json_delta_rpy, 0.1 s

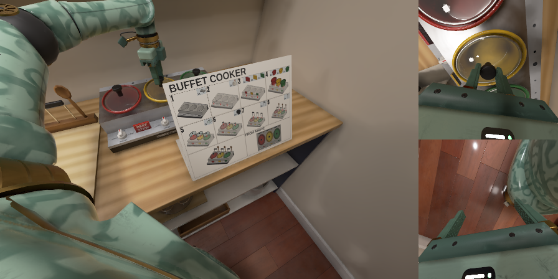R 83 -323 407, -26 0 -97, -1 100 0, 110. L 551 500 1006, 0 1 -100, 92 38 1, 32. Base. Head 30 50. Camera 157 39 1309, 56 32 -77, 50 -87 0

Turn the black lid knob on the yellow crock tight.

{"left": {"position": {"x": 0.4, "y": 0.1, "z": 0.4}, "grip": 0.00}}
